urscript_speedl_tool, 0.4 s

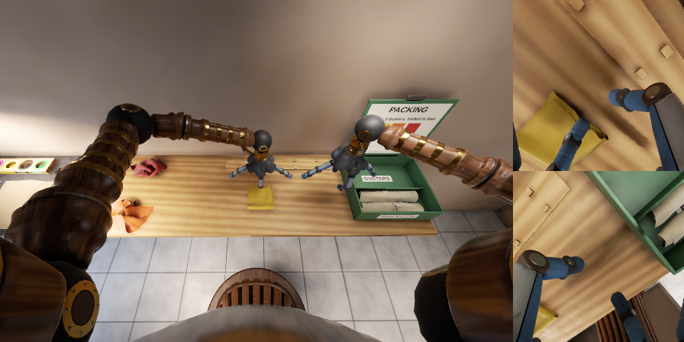R 343 711 442, 0 100 0, 3 0 -100, 62, tips 0 -41 179, 146 0 157, 0 41 179, -146 0 157. L 19 837 517, 0 100 4, 0 -4 100, 46, tips 0 33 179, 146 0 157, 0 -33 178, -146 0 158. Base. Head 0 56. Camera 871, 0 83 55, 100 0 0

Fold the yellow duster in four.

speedl(in_tool([0.000, 0.000, 0.000, 0.00, 0.00, 0.00]), a=5) # right
rq_move(174) # right
set_thumb([0.000, 0.000, 0.000]) # right
set_index([0.000, 0.000, 0.000]) # right
set_middle([0.000, 0.000, 0.000]) # right
set_ring([0.000, 0.000, 0.000]) # right
speedl(in_tool([-0.001, 0.026, -0.041, 0.00, 0.00, 0.00]), a=5) # left
rq_move(185) # left
set_thumb([0.000, 0.007, 0.000]) # left
set_index([0.000, 0.000, 0.000]) # left
set_middle([0.000, -0.010, 0.000]) # left
set_ring([0.000, 0.000, 0.000]) # left
set_base([0.000, 0.000, 0.000])
set_head([0.00, 0.00])
